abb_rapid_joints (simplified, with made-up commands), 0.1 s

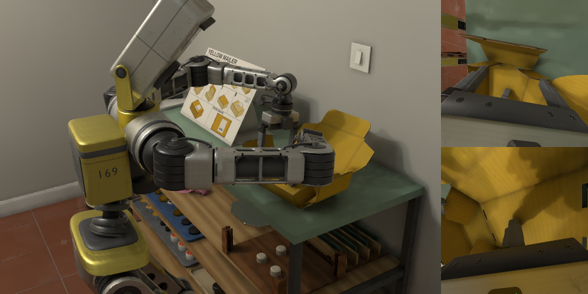R joints 87 25 -102 85 -79 50 -131, 495 8 16, 7 49 -87, 13 -87 -47, 0. L joints 96 24 -98 76 -76 91 -33, 495 112 89, -14 -2 -99, 98 12 -14, 110. Torso joints 348. Base. Camera -252 -1132 751, 37 83 -41, 91 -42 -3
T_ROB_R: MoveAbsJ [86.9,24.5,-101.7,85.1,-78.7,49.7,-131.1], v10, fine, tool0;
T_ROB_R: g_MoveTo 0.0;
T_ROB_L: MoveAbsJ [96.1,24.3,-97.7,75.6,-76.4,90.6,-32.5], v10, fine, tool0;
T_ROB_L: g_MoveTo 110.0;
Set_torso [348.4];
Set_base [0.0,0.0,0.0];

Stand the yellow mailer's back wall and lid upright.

T_ROB_R: MoveAbsJ [86.2,23.8,-102.2,83.8,-79.1,49.6,-131.4], v80, fine, tool0;
T_ROB_L: MoveAbsJ [94.6,25.3,-98.2,79.6,-75.9,89.9,-31.0], v200, fine, tool0;
Set_torso [346.9];
Set_base [-0.1,0.0,0.0];
